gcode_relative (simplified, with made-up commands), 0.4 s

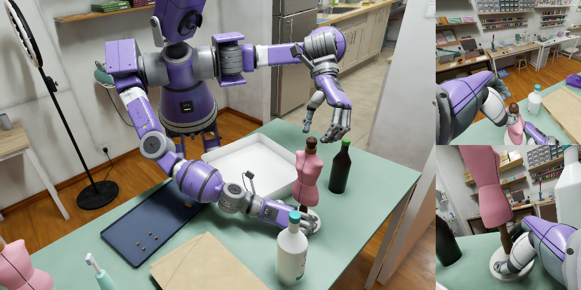R 544 296 27, -21 79 -58, 87 42 26, 61, tips 22 10 124, 21 86 125, 4 87 125, -10 88 121. L 544 306 312, 18 -44 -88, -92 -40 1, 41, tips 15 -19 124, 21 -75 126, 4 -74 125, -12 -75 122. Base. Camera 1062 21 661, -83 7 -55, 15 99 -9

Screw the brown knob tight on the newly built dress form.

T1 G91 G1 X0.0 Y0.0 Z0.0 A0.0 B0.0 C0.0 S63.1
T2 G91 G1 X1.7 Y-6.6 Z-7.2 A13.9 B6.0 C20.1 S39.5
